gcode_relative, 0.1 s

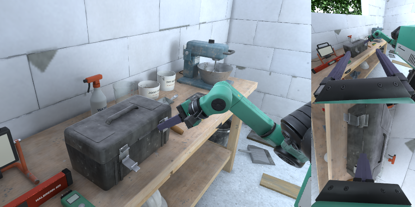R 347 -495 186, 68 -40 -61, 46 -43 78, 0. L 399 113 370, -6 -100 -7, -100 6 2, 80. Camera 455 165 600, -12 -89 -44, -99 12 1

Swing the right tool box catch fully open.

T1 G91 G1 X-12.7 Y-18.9 Z4.8 A-0.8 B1.3 C-1.6 S0.0
